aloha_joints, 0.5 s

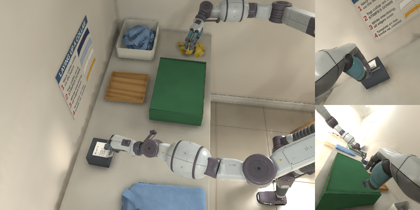R joints 66 63 -43 76 -39 63 100, 749 -406 200, 20 54 -82, 34 75 57, 40, tips 21 28 153, 30 88 155, 6 88 154. L joints 88 29 -74 47 16 -16 60, 1093 281 94, 53 -4 -84, -84 4 -54, 0, tips 22 -43 152, 25 -68 154, 9 -54 87. Torso joints 486. Base. Camera 787 871 1290, 8 -60 -80, -99 -13 0
[1.529, 0.501, -1.292, 0.826, 0.285, -0.284, 1.047, 0.00, 0.022, -0.043, 0.152, 0.025, -0.068, 0.154, 0.009, -0.054, 0.087, 1.148, 1.096, -0.756, 1.326, -0.683, 1.108, 1.741, 0.34, 0.021, 0.028, 0.153, 0.030, 0.088, 0.155, 0.006, 0.088, 0.154, 0.486, 0.000, 0.000, 0.000]

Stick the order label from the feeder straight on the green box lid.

[1.528, 0.500, -1.291, 0.825, 0.284, -0.283, 1.047, 0.00, 0.022, -0.051, 0.151, 0.026, -0.062, 0.152, 0.009, -0.054, 0.086, 1.149, 1.095, -0.756, 1.326, -0.683, 1.109, 1.741, 0.34, 0.022, 0.027, 0.153, 0.030, 0.089, 0.155, 0.006, 0.088, 0.155, 0.486, 0.000, 0.000, 0.000]
